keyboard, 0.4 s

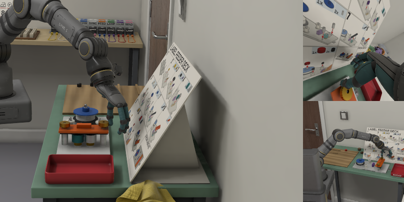R -71 463 1263, 0 100 0, 59 1 -81, 51, tips 17 5 105, 20 68 106, 5 69 106. Base. Camera 541, 1 29 96, 100 -5 0

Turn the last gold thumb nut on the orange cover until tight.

> a28 w4 x7 thumb -4 3 0
